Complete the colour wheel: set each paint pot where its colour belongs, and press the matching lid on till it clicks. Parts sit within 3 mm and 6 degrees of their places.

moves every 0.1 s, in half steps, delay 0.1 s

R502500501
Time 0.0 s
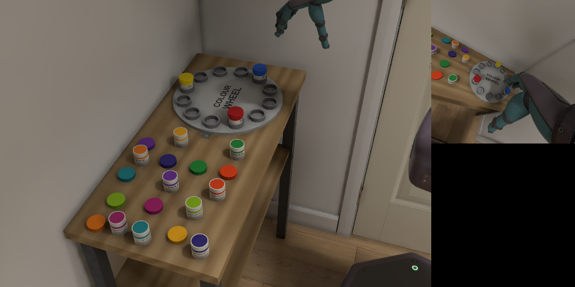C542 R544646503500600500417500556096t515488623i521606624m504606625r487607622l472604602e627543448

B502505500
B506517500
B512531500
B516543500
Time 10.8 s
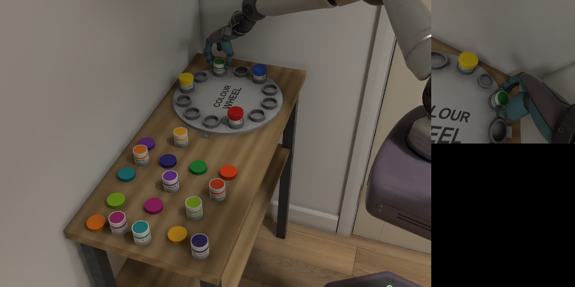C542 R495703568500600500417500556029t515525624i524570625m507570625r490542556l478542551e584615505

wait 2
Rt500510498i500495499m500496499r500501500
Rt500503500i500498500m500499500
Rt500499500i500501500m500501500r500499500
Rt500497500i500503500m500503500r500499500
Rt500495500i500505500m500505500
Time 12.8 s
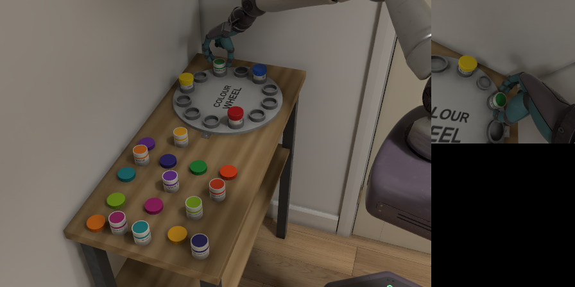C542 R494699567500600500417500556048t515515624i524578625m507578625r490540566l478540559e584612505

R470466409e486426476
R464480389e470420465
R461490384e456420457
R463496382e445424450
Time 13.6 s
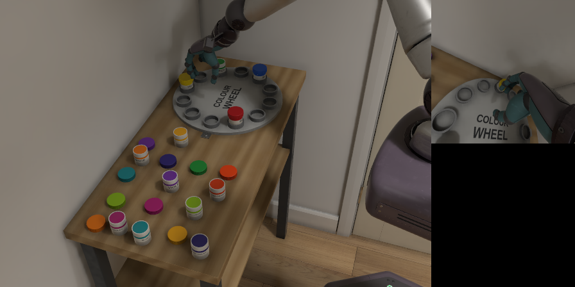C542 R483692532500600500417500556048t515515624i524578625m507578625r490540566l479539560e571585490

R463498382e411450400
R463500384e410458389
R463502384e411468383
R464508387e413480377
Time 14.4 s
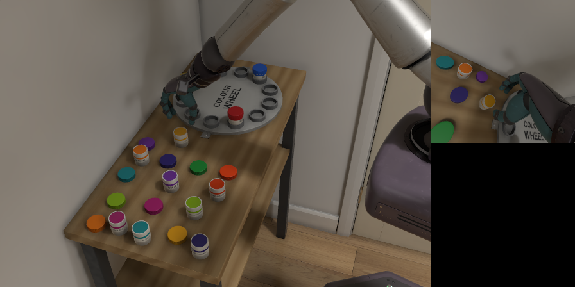C542 R470694492500600500417500556048t515515624i524578625m507578625r490540566l479539560e540573451

hold
R502500499
hold
hold
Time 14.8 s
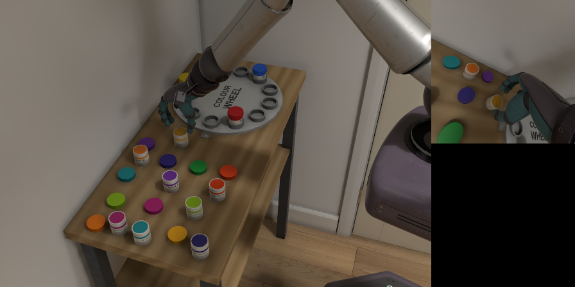C542 R469697490500600500417500556048t515515624i524578625m507578625r490540566l479539560e537575446

hold
hold
R503500503
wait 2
R504500501
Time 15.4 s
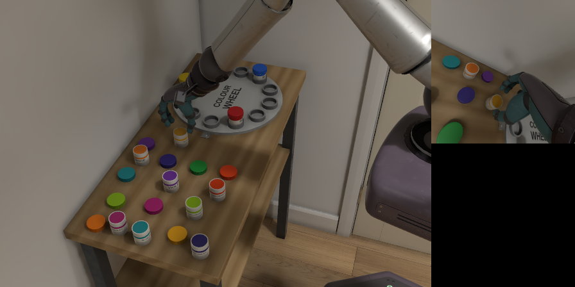C542 R469697490500600500417500556048t515515624i524578625m507578625r490540566l479539560e537575447

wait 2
R502518499
R502536501t500506500i500494500m500495500
R502542501t500502500i500499500m499500500
R502534501t500507500i499497500m500498500r500500499l500500499
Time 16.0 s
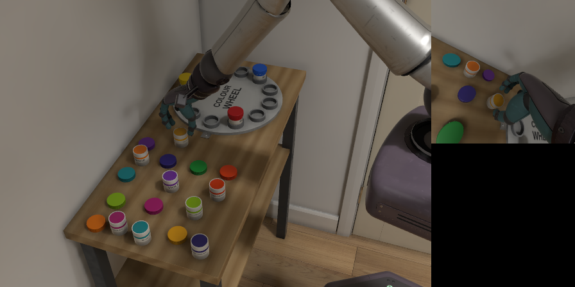C542 R469699490500600500417500556048t515515624i524578625m507578625r490540566l479539560e534577445

Rt500504500i500495500m500496500r500500501l500501500
R504508501i500495500m500496500l500501500
R502500501t500503500i500495500m500496500r500500501l500500501
Rt499504500i500496500m500496500e494504490
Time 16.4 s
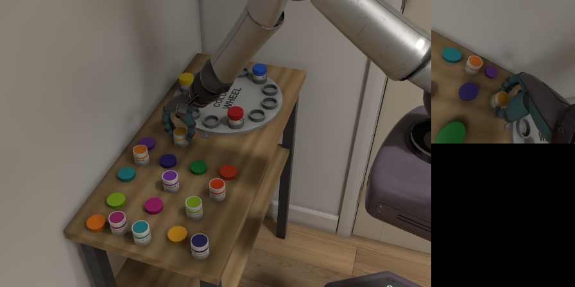C542 R469705490500600500417500556035t516522624i524571625m506573625r490540566l479540559e531581443

Rm500496500
Rt500501500i500499500m500501500
Rt501506499i499496499m500499500r500500498l500500499
Rt502512497i499494498m500496498r500500497l500500497
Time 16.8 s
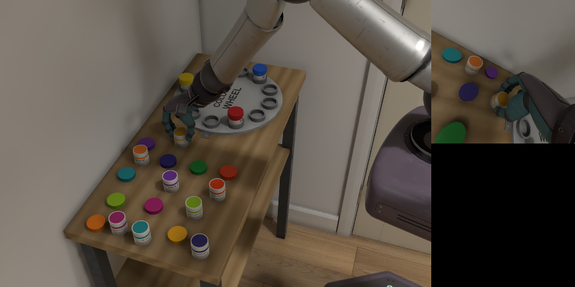C542 R469705490500600500417500556032t514523625i524569626m506570625r490540567l479539560e530581442

R504494501t502514497i499492498m500494498l501500497
R503472503r500500497
R502444509t502514497i499491498m500494499r500500497l501501497
R500422529t502509498i499493498m500497499
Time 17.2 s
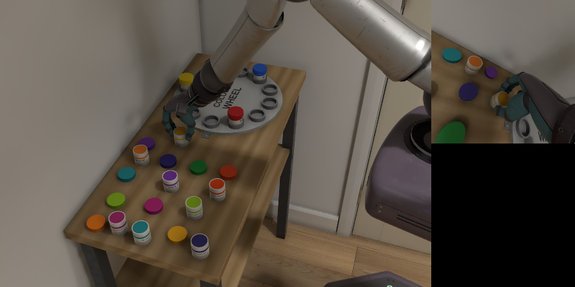C542 R469704490500600500417500556029t515525624i524569625m507569624r490540563l479539557e531580443

R502412554r500500497l500500498
R502424585i499493499r500500497l500500498
R502444608t501510498l500500498
R501472618t501512498m499496500r500501497l500501498
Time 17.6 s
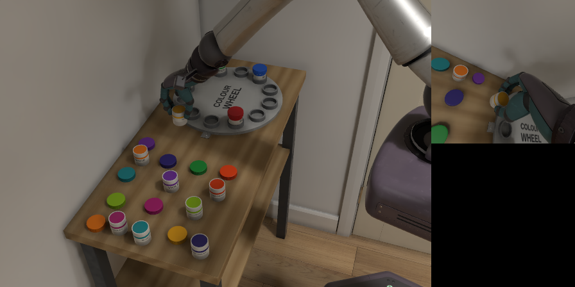C542 R469690499500600500417500556030t515524624i524569625m507569624r491540560l479540554e547573461

R500492622t501513497i499492498m499496499l500501498
R501512620t501514497i499491498m500495499
R501528612r499501499l500501499
R502544579
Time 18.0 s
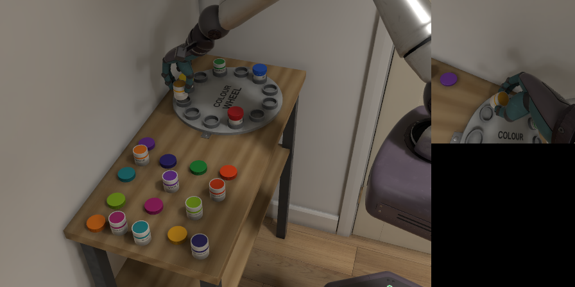C542 R469688521501600500417501556029t515525624i524569626m506569625r491541557l479541552e560583483

R503552544t502514497r499501499
R502540515
R501522504
hold
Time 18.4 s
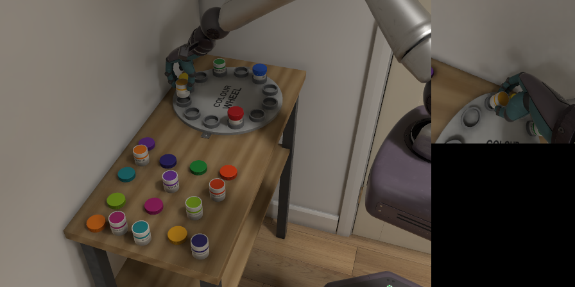C542 R469696532500600500417501556029t515525624i524569626m507569625r490542556l478542551e561594490

R501502498
hold
hold
hold
hold
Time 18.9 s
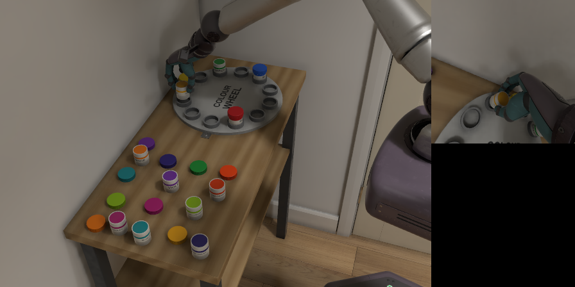C542 R469697532500600500417500556029t515525624i524569626m507569625r490542556l478542551e560594490

hold
hold
R501496498
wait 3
R502508499
R502516499
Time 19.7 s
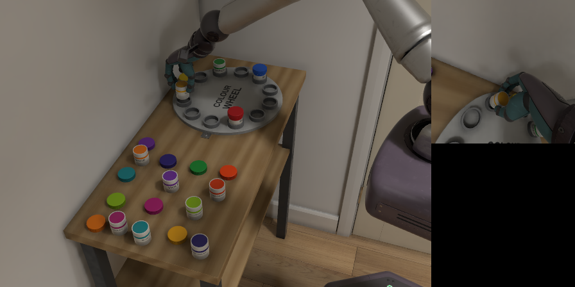C542 R469697532500600500417500556029t515525624i524569626m507569625r490542556l478542551e560594490

R502522499
R502520501
R502518501
R502516499
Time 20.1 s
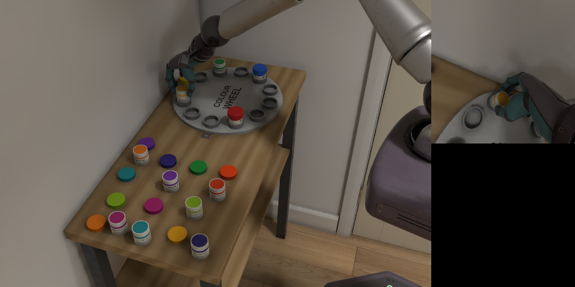C542 R469701532500600500417500556029t515525624i524569626m507569625r490542556l478542551e559596490

hold
hold
Rt503514497r500501500
hold
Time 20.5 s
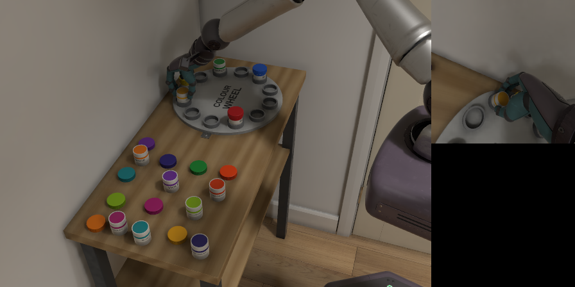C542 R469703532500600500417500556029t515525624i524569626m507569625r490542556l478542551e558597490

hold
Rt501507498i499495499m500498499
Rt499500500i500499500m500501500r500499500
Rt499498500i500502500m500502500
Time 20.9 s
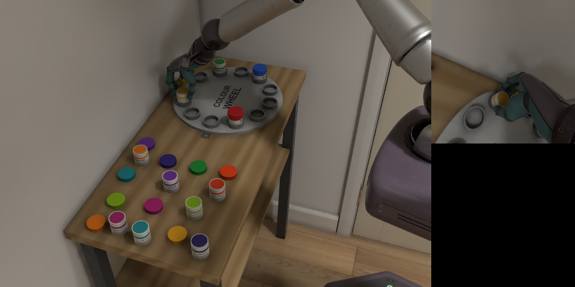C542 R469703532500600500417500556030t516524624i524569626m507569625r490542556l478542551e558597490

Rt500496500i500504500m500504500
Rt500492500i500510500m500509500r500499502l500499501
Rt500492500m500507500r500498503l500498504
Rt500495500i500505499r500499506l500499503
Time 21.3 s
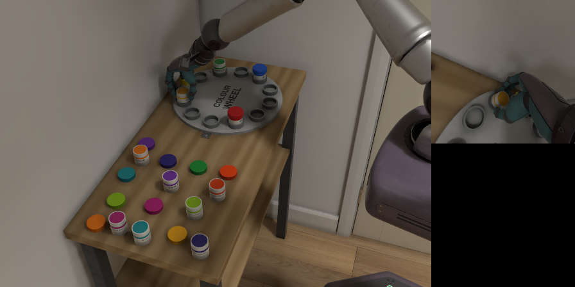C542 R469703532500600500417500556043t515518624i524576626m507576625r490541557l478541552e558597490

Rr500500504l501499505
Rr500500503
Rr500500502l501499504
Rr500500502l500500502
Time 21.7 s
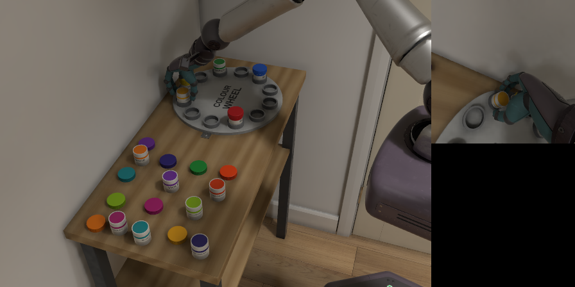C542 R469703532500600500417500556049t515515624i524579625m507578625r490540563l479539558e558597490

Rr500500502l500500502
R501490498r500500502
R501478498r500500502
R500460492
R499448481
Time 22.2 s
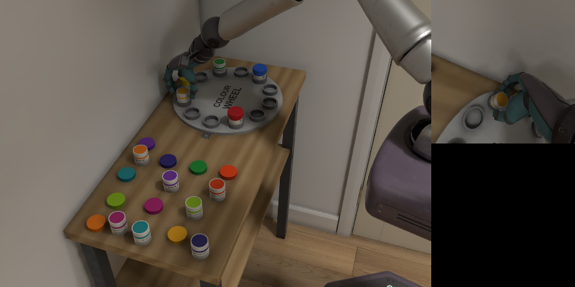C542 R469701532500600500417500556049t515515624i524579625m507578625r490540565l479539560e558596490

R492448452
R485460417500498500500e478444451
R478476389500496500500e460442433
R475488377500494500500e448448422
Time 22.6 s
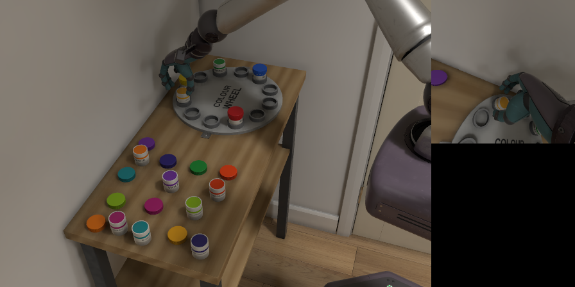C542 R467693522500600500417500555049t515515624i524579625m507578625r490540566l479539560e557588485

R467496375500494500500e442458416
R460498378500494500500
R451500381500494500500
R444500386500494500500
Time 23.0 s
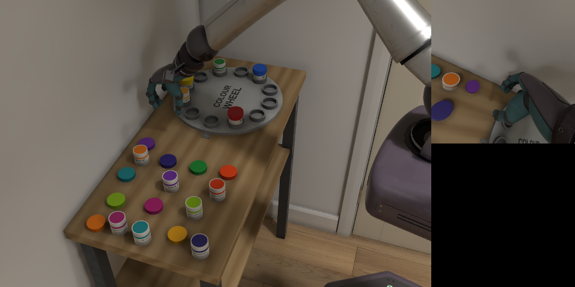C542 R460692499500600500415500552049t515515624i524579625m507578625r490540566l479539560e548579469

R438502390500494500500
R437508396500494500500
R448520416
R466530443e462528465
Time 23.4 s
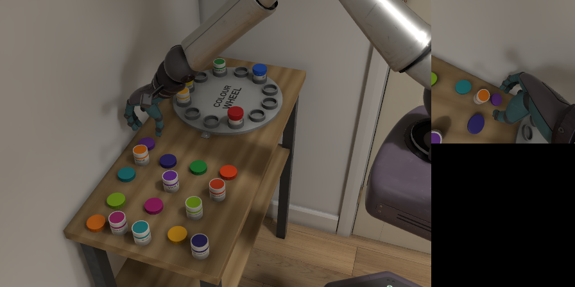C542 R449693480500600500413500549049t515515624i524579625m507578625r490540566l479539560e537579456

R483528471
R495516488
hold
hold
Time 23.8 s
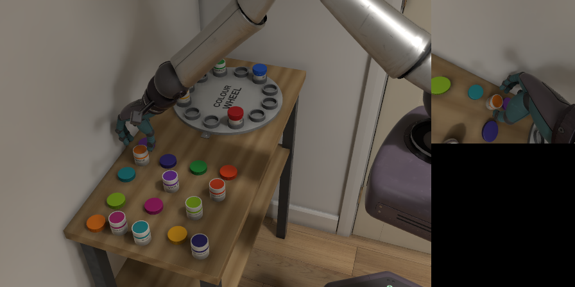C542 R445698474500600500413500549049t515515624i524579625m507578625r490540566l479539560e532583450

hold
R502518501
R502536501t500506500i500494500m500494500
R502542501t500502500i500499500m500499500
R503534503t500507499i499497500m500498499r500500499l500500499
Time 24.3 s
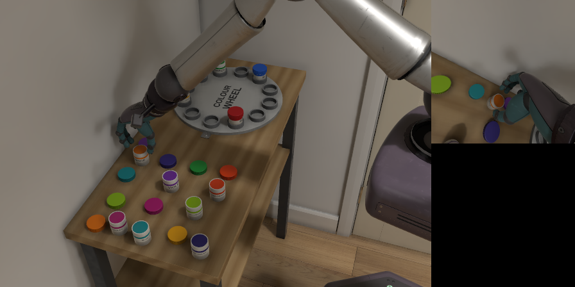C542 R445701474500600500412500548047t516516624i524578625m507577625r490540566l479539560e530585449

R503518503t499504500i500496500m500495500r500501500l501500500
R504508501m500496500r500501500
Rt500503501m500496501r500500501
Rt500504500i500496500m500496500
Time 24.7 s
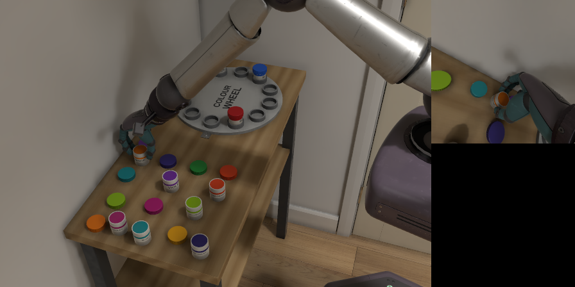C542 R445705474500600500412500548036t515521624i524572625m507572625r490541566l479539559e528588447

Rt500504500
Rt500501500i500499501m500499500
Rt500507498i499500500m500498499r500500499l500500499
Rt501512497i499497499m500495498r500500497l500500497
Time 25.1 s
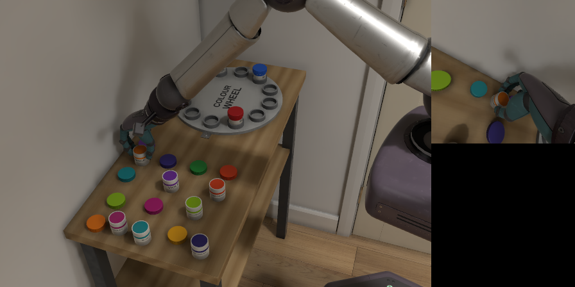C542 R445705474500600500412500548032t515523625i524570626m507570625r490540566l479539560e528588447

R504500501t501515496i499494498m499493498
Rt501513497r500500497
R504498501m500492498r500500497l500500498
Rr500500497l500500498
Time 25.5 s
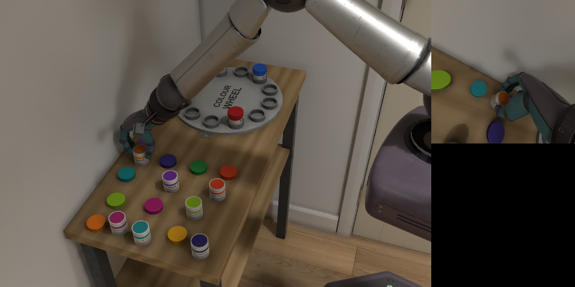C542 R445705474500600500412500548029t515525624i524570625m506570625r490540563l479539557e528588447

Rr500500497l501501498
Rt500513497r500500497l501501498
R504484501
R503460503r500501497l500500498
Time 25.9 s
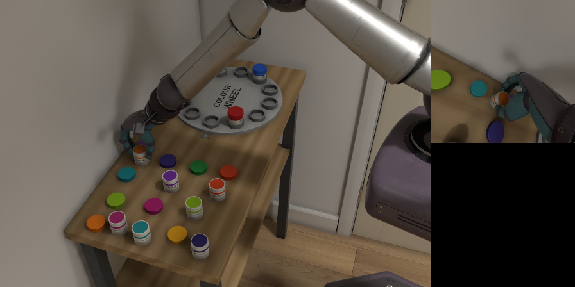C542 R445705474500600500412500548029t515525624i524570625m507570625r490540560l479540554e528588447

R512434516
R528416536500498500500
R544420559r499501499l500501499
R560440578500496500500
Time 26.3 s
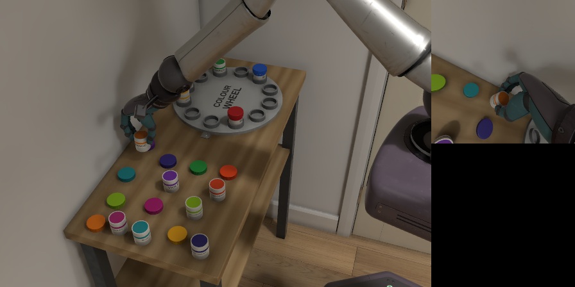C542 R448694478500600500412500548029t515525624i524570625m507570625r491541557l479540552e534581452

R567464590500494500500
R570482595498494499500r500501499l500501499
R571494598498494499500e581510598
R573500600500494500500e584520597
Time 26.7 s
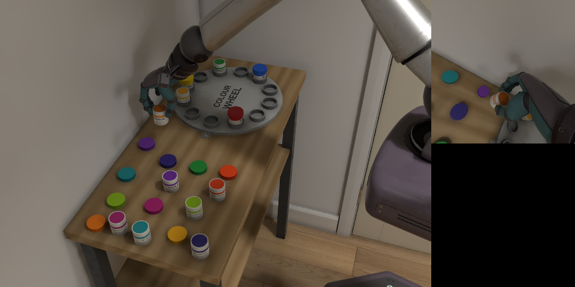C542 R459688494500600500411500545029t515525624i524570625m507570625r490542556l478542551e547576466

R573508598499494502500
R572520596499494502500
R558532578
R538546552500496500500
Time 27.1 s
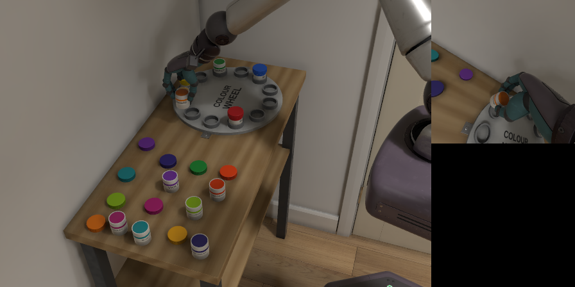C542 R472690512500600500409500542029t515525624i524570625m507570625r490542556l478542551e562581483

R519544524
R508530508
R504512501
hold
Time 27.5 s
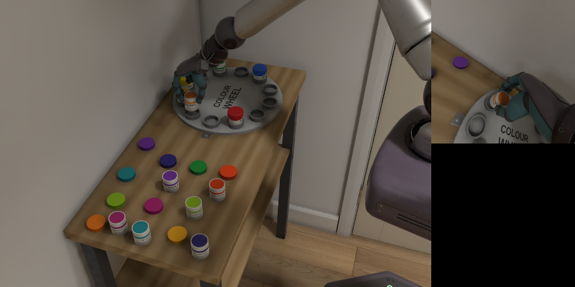C542 R476697517500600500409500540029t515525624i524570625m507570625r490542556l478542551e566587489

R501500498
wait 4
R501498498
hold
hold
hold
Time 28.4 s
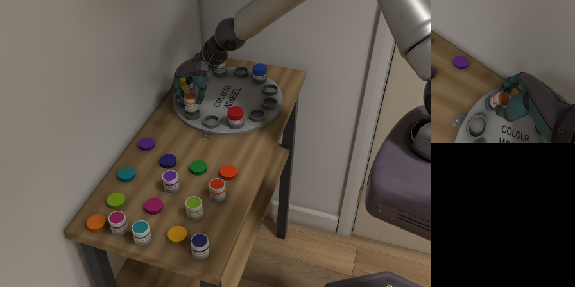C542 R475697517500600500409500541029t515525624i524570625m507570625r490542556l478542551e565587489

R503506497
R503514497
R503520497m499492497r500501500
R501520496
R501518498
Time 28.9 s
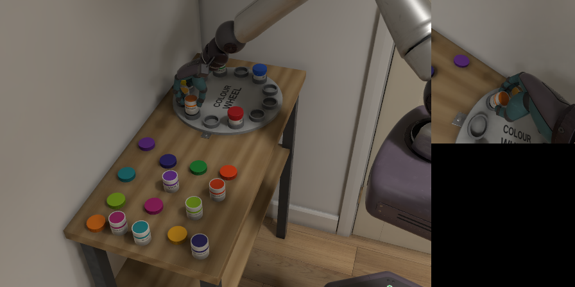C542 R476699517500600500409500541029t515525624i524570625m507570625r490542556l478542551e564588489

R502516499
R502510501
hold
hold
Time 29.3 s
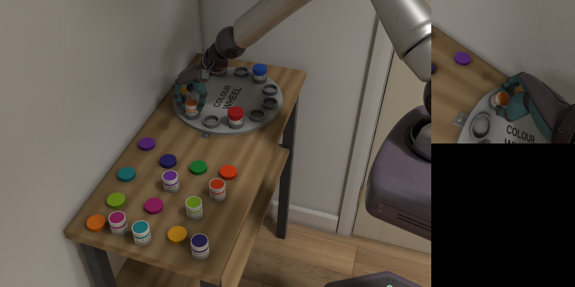C542 R476703517500600500409500541029t515525624i524570625m506569625r490543556l478542551e562589488

hold
Rt500507499i500498500m500496499
Rt500500499i500499500m500499500
Rt500498500i500502500m500502500
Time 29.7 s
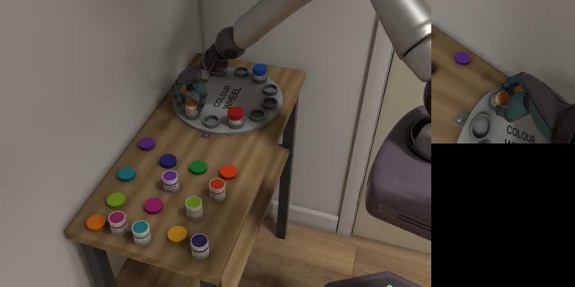C542 R476703517500600500409500541030t515525624i524570625m506569625r490543556l478542551e562589488

Rt500496500i500504500m500504500
Rt500492500i500509500m500509500r500499502l500499501
Rt500492500i500506500r500497503l500500503
Rt500495500m500504500r500498506l500499503
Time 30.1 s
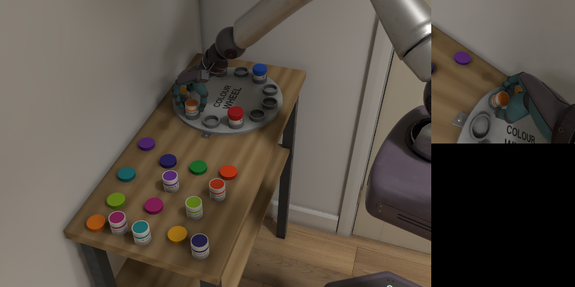C542 R476703517500600500409500541042t515518624i524576625m506576625r490542557l478542551e562589488

Ri500501500r500499504l501498506
hold
Rr500500502l500500503
R502490499r500500502l500500502
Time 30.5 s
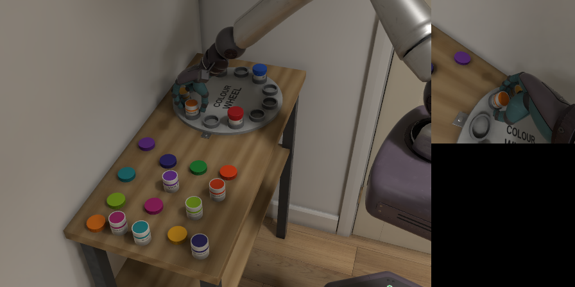C542 R476703517500600500409500541048t515515624i524578625m506578625r490540562l479539557e562589488

R502476499r500500502
R501462490r500500502
R497452474r500500502
R492454444r500500502
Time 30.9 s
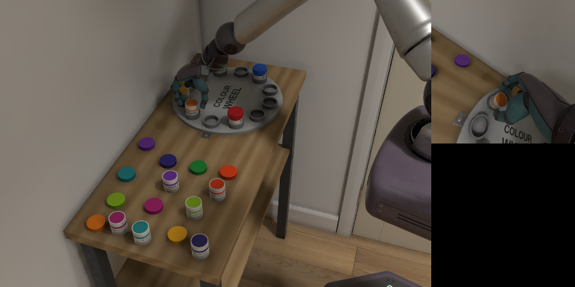C542 R476699516500600500409500541048t515515624i524578625m506578625r490540564l478540559e564587488

R487466410500502500500
R482480381500504500500l500499501
R481490371500506500500
R479494368500506500500
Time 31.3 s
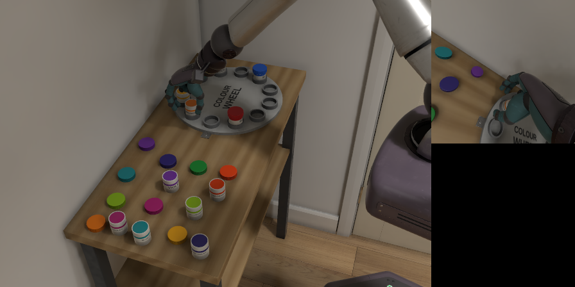C542 R473693499500600500409500542048t515515624i524578625m506578625r490540566l478539560e556576474

R481496369500506500500
R481496369500506500500
R481498371500506500500
R481500371500506500500
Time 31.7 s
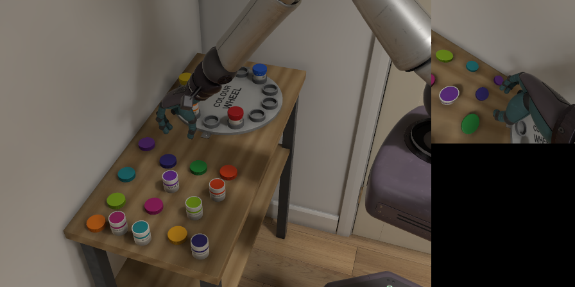C542 R469693476500600500411500546048t515515624i524578625m506578625r490540566l478539560e540569443

R482508373501506498500
R486516391
R490524423
R496524460
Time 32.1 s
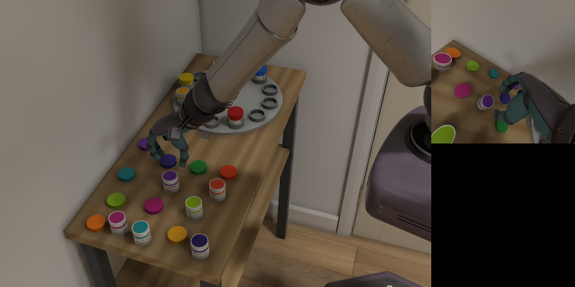C542 R466694456500600500412500548048t515515624i524578625m506578625r490540566l478539560e535571418

R498516483
R501504496
hold
hold
hold
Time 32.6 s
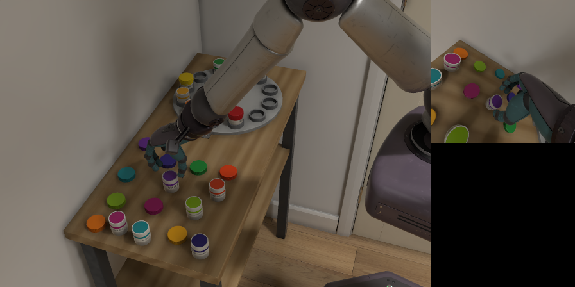C542 R465697451500600500413500548048t515515624i524578625m506578625r490540566l478539560e533574412

R504518501
R504538501t500506500i500494500m500494500e476538475
R502544501t500502500i500499500m500499500e472542472
R502534501t501507500i500497500m500498500r500500499l501501499e477536477
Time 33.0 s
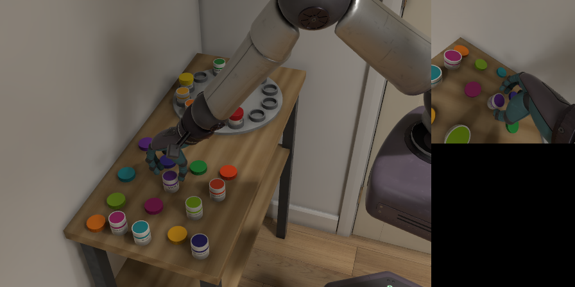C542 R465700451500600500412500548046t515516624i524577625m506577625r490540566l478539560e531576411

R504518501t500504500i500496500m500495500r499500500l501500500e487520488
R504508501i500496500m500495500e493510494
Rt500503500i500496500m500495500r500500501e499504498
Rt500504500i500496500m500496500
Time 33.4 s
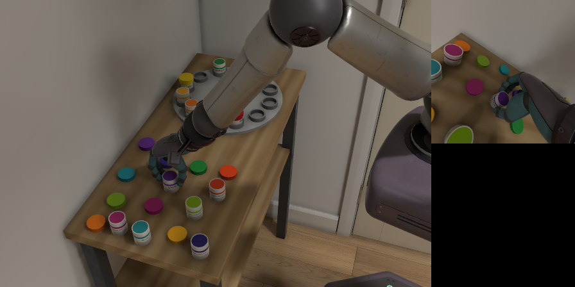C542 R465705451501600500412501548034t515522624i524572625m506571625r490540566l479539560e528581408

Ri500496500
R502494501i500499500m500499499r500500499
R504472501t500507498i499498499m500497498r500500497l500500498
R509444506t501512497i499496499m500495498l501500497
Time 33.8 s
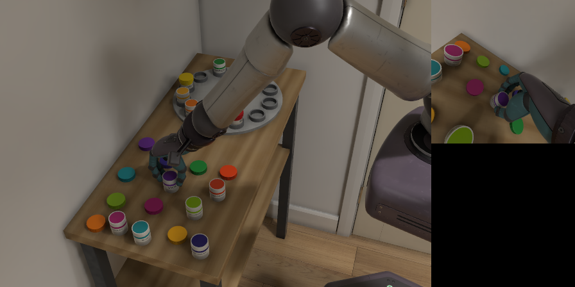C542 R465705451501600500412500548032t515523625i524570625m506570625r490540566l479539560e529581408

R522420525t501512497r500500497
R540412544t501512498i500494499m500493499r500500497l501500497
R559428567500502500500t501512497m500492498r500500497
R571450581500504500500i499493499r500500497l500500497
